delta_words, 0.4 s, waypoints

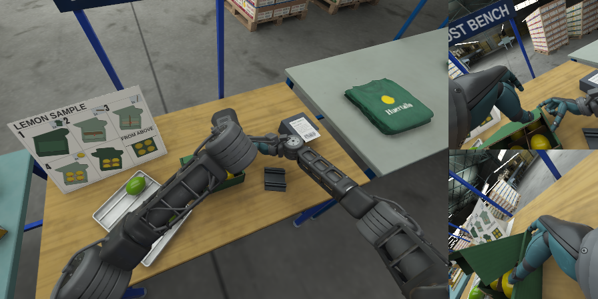R 39 656 420, -87 19 -45, -42 20 89, 72, tips 15 -12 123, 16 107 123, 6 43 74, -10 40 66. L 27 458 359, 15 95 28, 29 23 -93, 38, tips 15 -10 124, 15 -82 125, 6 -44 74, -10 -40 66. Camera 728, 0 83 55, 100 0 0

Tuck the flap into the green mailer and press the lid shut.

R left 10 down 1 near 7 cw 10 close 1t500500500i499498501m500500500r500500500 L left 8 down 20 away 19 tipnear 2 tipright 1 close 1t500500500i500500500m500500500r500500500
